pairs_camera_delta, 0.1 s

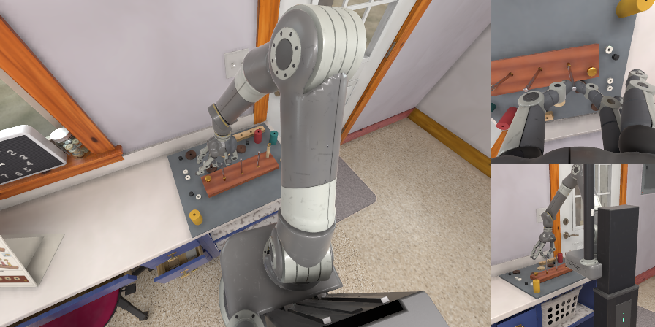R -105 0 852, -11 58 81, -96 15 -24, 0, tips 0 -13 175, 30 106 172, 0 11 178, -30 95 176. Base. Head -15 56. Camera 1662, 0 -57 -82

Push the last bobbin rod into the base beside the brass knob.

position x=+0 y=+4 z=+4 rotation rx=+0.0 ry=+0.1 rz=+0.0 grip=-1 thumb thumb_x=+0 thumb_y=+26 thumb_z=-14 index index_x=+0 index_y=+4 index_z=-2 middle middle_x=+0 middle_y=-41 middle_z=-26 ring ring_x=+0 ring_y=+0 ring_z=+0 | base forward=+0 left=+0 turn_left=+0.0 | head pan=+0.1 tilt=+0.0
